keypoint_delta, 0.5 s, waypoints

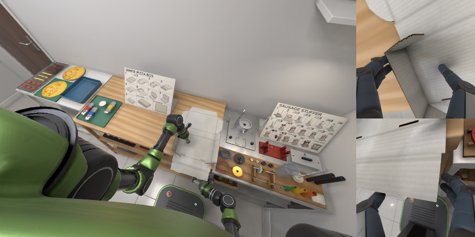R 148 937 148, -14 75 64, 96 26 -9, 104, tips 0 -61 145, 12 60 147, -12 60 147. L 26 863 410, -1 97 26, 70 20 -69, 97, tips 0 57 146, 12 -57 146, -12 -56 147. Base. Camera 1737, 0 84 55, 100 0 0

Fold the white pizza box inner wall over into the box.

R514500497494500499503502499t500500500i500501500m500501500 L509508483517497516468505469t500501500i500500500m500499500 B500500500
